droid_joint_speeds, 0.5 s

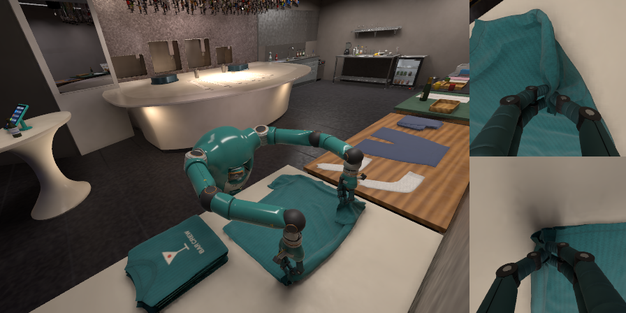R joints 113 48 -72 52 90 -92 -154, 681 -220 60, 2 0 -100, -100 -4 -2, 0, tips 0 -7 145, 12 5 147, -12 4 147. L joints 110 56 -63 67 -92 99 4, 643 230 94, 2 0 -100, 85 -53 2, 0, tips 0 10 146, 12 -6 147, -12 -5 148. Torso joints 362. Base. Camera 948 -631 788, -70 53 -48, 63 77 -6

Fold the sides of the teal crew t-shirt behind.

[0.04, 0.08, 0.03, 0.13, 0.02, -0.07, 0.07, 1.00, 0.000, 0.000, 0.000, 0.000, 0.000, 0.000, 0.000, 0.000, 0.000, 0.23, 0.06, -0.08, -0.07, 0.20, 0.22, -0.17, 1.00, 0.000, 0.000, 0.000, 0.000, 0.000, 0.000, 0.000, 0.000, 0.000, -0.004, 0.000, 0.000, 0.000]
